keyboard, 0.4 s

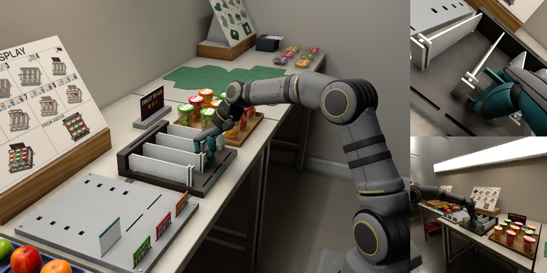R 13 566 973, 8 97 -22, -90 17 40, 0, tips 11 34 104, 18 44 105, 3 43 104. Base. Camera 1401, 1 45 89, 100 -2 0

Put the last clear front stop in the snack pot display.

> z16 thumb 1 -9 0 index 0 9 0 middle 0 9 1
